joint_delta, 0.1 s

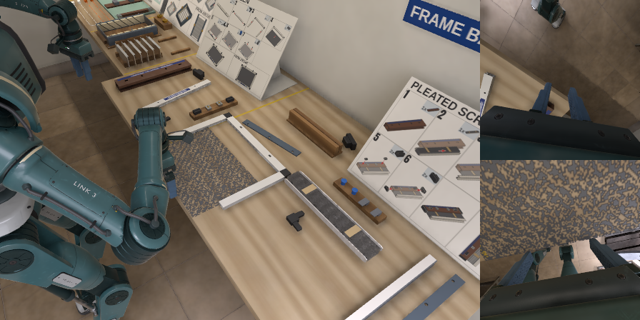R joints 38 39 -63 118 -129 98 66, 344 -142 864, 0 0 -100, 0 -100 0, 110. L joints 65 92 -81 133 -100 79 -113, 288 360 960, -1 1 -100, -43 90 1, 33. Torso joints 461. Base. Camera 173 -797 1577, 39 60 -70, 84 -54 1

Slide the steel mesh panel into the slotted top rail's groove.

R519485505458508495475500
